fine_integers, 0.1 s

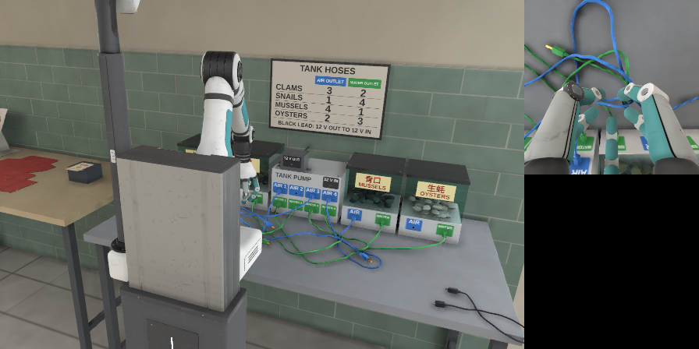R 496 99 134, 0 1 -100, 81 59 1, 40, tips 0 -28 146, 26 -8 146, 17 23 146, -16 22 146, -27 -9 146. Base. Camera -838 -469 751, 88 32 -34, 35 -94 2
49625,9908,13447,-14291,-27976,-111,3991,0,-2787,14630,2614,-827,14604,1663,2310,14628,-1605,2237,14636,-2676,-881,14638,0,0,0

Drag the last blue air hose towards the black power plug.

47691,6574,13070,-14293,-27975,47,3990,0,-2796,14629,2548,-830,14604,1677,2313,14624,-1601,2298,14647,-2621,-895,14634,-12,-6,3
